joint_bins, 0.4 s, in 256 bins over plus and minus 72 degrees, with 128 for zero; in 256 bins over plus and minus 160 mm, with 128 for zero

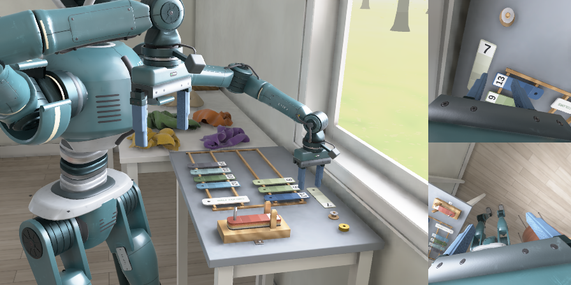R joints 130 45 -100 109 -58 98 -116, 376 -179 412, 0 0 -100, 0 -100 0, 110. L joints 58 74 -77 79 -95 71 -31, 426 517 60, 0 0 -100, -59 -81 0, 52. Torso joints 466. Base. Camera 869 -810 668, -49 81 -33, 85 53 3

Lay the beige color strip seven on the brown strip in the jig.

128 128 128 128 128 128 128 255 124 118 129 98 133 122 95 121 128 128 128 128
